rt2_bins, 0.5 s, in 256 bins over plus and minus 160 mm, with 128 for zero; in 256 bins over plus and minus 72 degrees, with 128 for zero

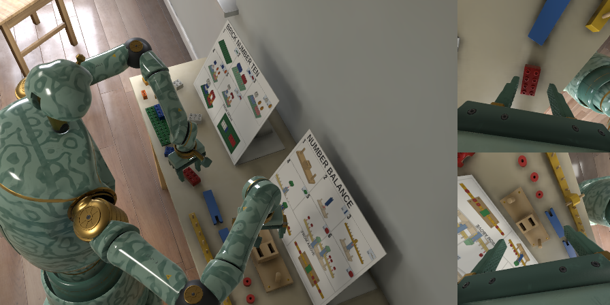R 456 -391 176, 1 1 -100, -89 45 0, 110. L 424 -30 46, 1 0 -100, -99 -12 -1, 55. Base. Camera 94 -888 1374, 29 52 -80, 86 -51 -2

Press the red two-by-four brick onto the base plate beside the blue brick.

0 127 109 120 128 128 115 0 128 127 127 128 128 128 128 128 128 128
